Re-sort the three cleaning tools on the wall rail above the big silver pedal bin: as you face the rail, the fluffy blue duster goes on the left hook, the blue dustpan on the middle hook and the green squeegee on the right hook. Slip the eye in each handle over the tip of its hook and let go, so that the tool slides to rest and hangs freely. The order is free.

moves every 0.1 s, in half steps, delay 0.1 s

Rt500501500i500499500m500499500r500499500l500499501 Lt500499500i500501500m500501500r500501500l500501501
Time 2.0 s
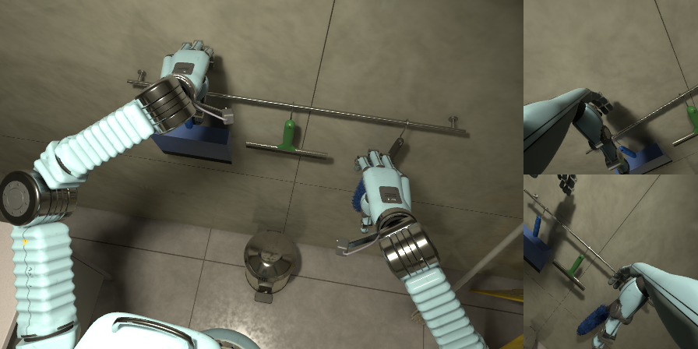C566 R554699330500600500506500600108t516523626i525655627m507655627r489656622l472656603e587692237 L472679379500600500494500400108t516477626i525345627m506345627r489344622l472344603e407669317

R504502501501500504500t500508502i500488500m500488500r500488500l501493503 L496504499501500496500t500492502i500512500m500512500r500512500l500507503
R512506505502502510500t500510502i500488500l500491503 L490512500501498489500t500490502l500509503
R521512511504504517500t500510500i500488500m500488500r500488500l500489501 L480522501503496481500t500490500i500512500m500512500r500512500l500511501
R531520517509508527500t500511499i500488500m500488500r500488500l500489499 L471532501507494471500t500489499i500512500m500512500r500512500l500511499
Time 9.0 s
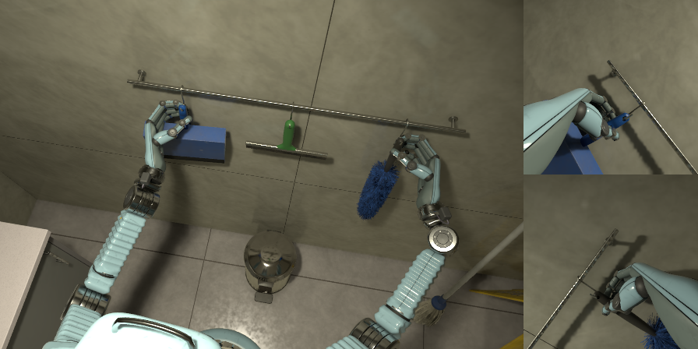C566 R588731375413496550550502587014t516573627i525603627m507604627r489603622l472602606e565756261 L453733398590489542543508410015t516426627i524395627m506395627r489393622l474376605e396770284

hold
Rm500496499l501508500
hold
Rl501508500
Rl501508499
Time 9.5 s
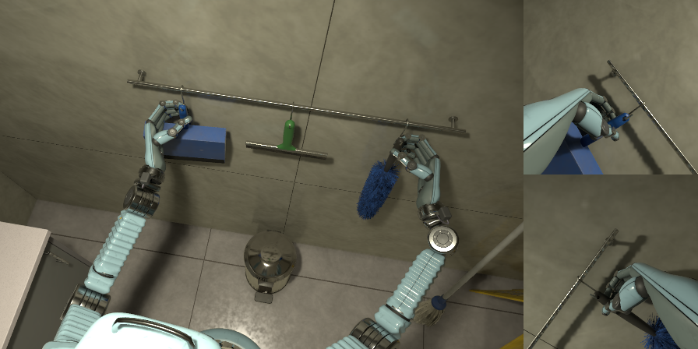C566 R588732375413496550550502587014t516573627i525603627m507604627r489603622l473608606e565756262 L453733398590489542543508410015t516426626i524395627m506395627r489393622l474374605e396770284

Rl501508499
Rl500508499
Rl499507500
hold
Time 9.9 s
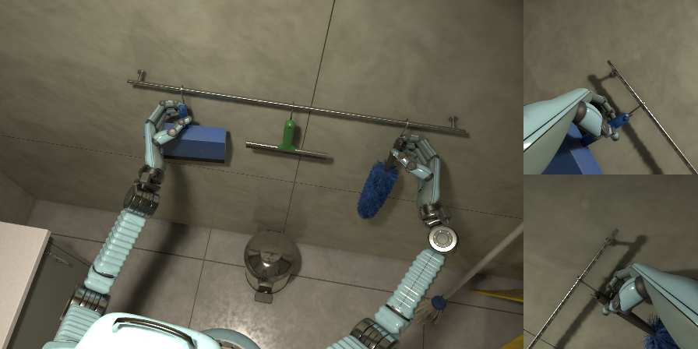C566 R588732375413496550550502587013t516573627i525603627m507604627r489604622l474619605e565756262 L453733398590489542543508410015t516426626i524395628m506395627r489393622l474374605e396770284

hold
R499496494494498501500 L495496495494502501500
R497494488484498504500 L493494489486504501500e451478512
R496490483476500504500e536472464 L491490482478506503500e433462521
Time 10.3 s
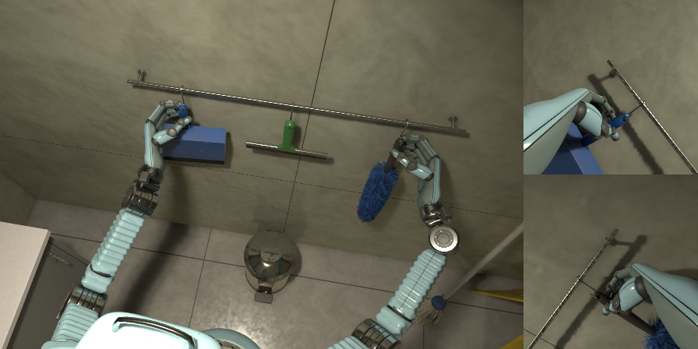C566 R588731374413497549549506587013t516574627i525603627m507604627r489604622l473622606e566755261 L453733398591492542542506409015t516426626i524395627m506395627r489393622l473374605e394769284

R495486479470500505500 L490486478470508505500e428448526
R495486481467500506500 L493486479466506504500e440442531
R496490484464500505500 L494486483466502504500e457444535
R497490486464500505500 L492488485467500506500
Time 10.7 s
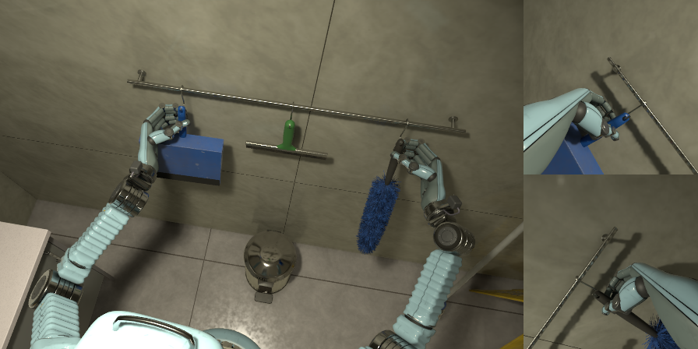C566 R587730371413505550549528583013t516574627i525604627m507604627r489603622l473622606e574747254 L452732394592503539539486409015t516426626i524394628m506394627r489393622l473374605e381760290

R497488486465498507500 L492488485465500507500
R495490487465498507500 L492488485465502507500
R495490487466500504500 L492488485465502507500
R497488486464500505500 L494488483465500507500
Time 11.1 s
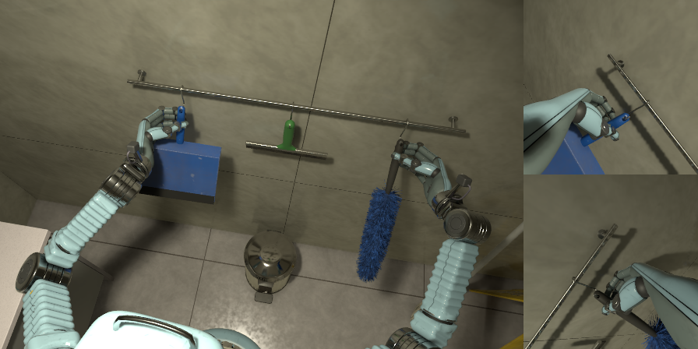C566 R587729369413514547547552572013t517574627i525604627m507604627r489603622l473622606e580735255 L452731392592518535540464415015t516426626i524394628m506394627r489392623l473374605e377749298

R497488486464498505500 L494488483465500507500
R497488488464498505500 L492486485464500505500e505444536
R498486490464500505500 L492484485464500505500l498501502
R498484490465500507500 L493484487465500507500l497503503
